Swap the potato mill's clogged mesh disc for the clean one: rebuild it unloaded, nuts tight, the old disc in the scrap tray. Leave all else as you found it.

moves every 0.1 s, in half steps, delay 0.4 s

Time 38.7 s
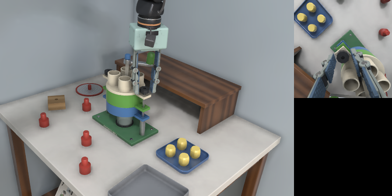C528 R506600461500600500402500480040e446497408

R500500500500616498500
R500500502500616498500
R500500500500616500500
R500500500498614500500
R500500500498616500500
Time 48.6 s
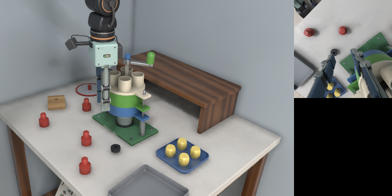C528 R475607452501600500476500597042e422484407

R500446569500604500500
R512448570500606500500
R524454571500604500500
R532460572500604500500
R536488573500604500500
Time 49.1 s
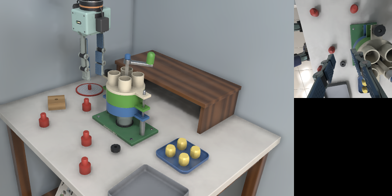C528 R467591469501600500567500574042e413482411

R533520566500606498500
R523556544500602498500
R511574523500592498500
R505574507502560498500
R502560500e493516523
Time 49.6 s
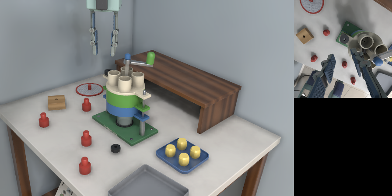C528 R474583488499600499599500485042e415490425

R503534497
R500510500500500498500
hold
hold
R500508500500486500500
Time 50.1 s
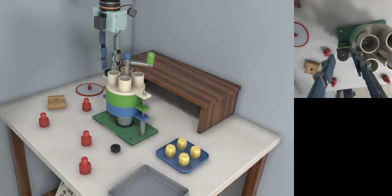C528 R476600492500600500577500436042e415498437

R500512500500474500473
R502510500500480500500
hold
hold
hold
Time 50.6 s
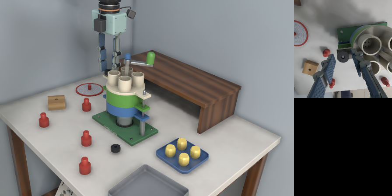C528 R476601493500600500582500443042e415499438

hold
hold
hold
R500498500500454500500
R500498500500406502500
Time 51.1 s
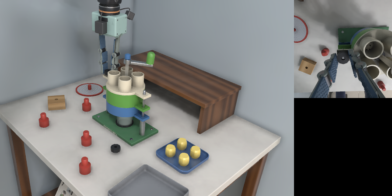C528 R476602493500600500584500446028e416499438

R500498500500388502500
R500498498500386502500
R500498498502386502500
R502498498502390502500
R502498498502390502500
R502498498500388502500
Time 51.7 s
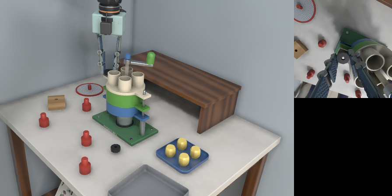C528 R476602493500600499600500497028e419498436

R502498500500388502500
R502498500500388502500
R502498500500388502500
R504500501500388502500
R504500501500388502500
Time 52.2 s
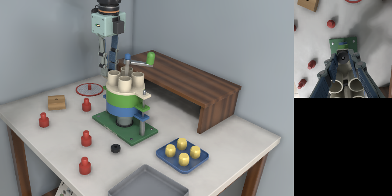C528 R476601493500600500551500586028e424497431

R502500502500390502500
R502500502500388500500
R502498502502386500500
R502498502502388502500
R502498502502388502500
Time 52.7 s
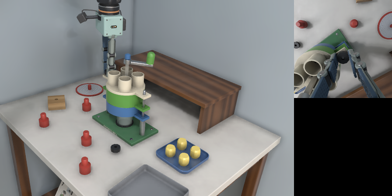C528 R476601492500600500443500582028e431497426

R502498502502390502500
R500498502502388502500
R500498502502386502500
R500498502502388502500
R500498502501386504500
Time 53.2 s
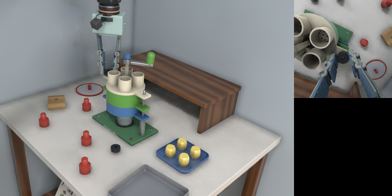C528 R476601492500600499400500500028e436498422

R500498502499390504500e534516483
R500498502500388502500
R498498502500388502500
R498498502500386502500
R498498502500390502500
